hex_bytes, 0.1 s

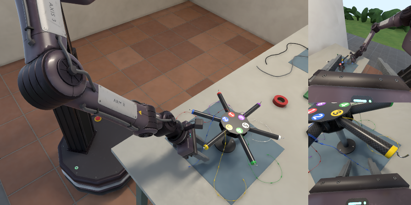R 208 697 415, 74 67 -3, -3 0 -100, 50. L 181 237 777, -30 36 -88, -94 3 33, 110. Camera 1547, 4 74 67, 100 -5 0

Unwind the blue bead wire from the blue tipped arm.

800800800800800800E8B800800800800800800000
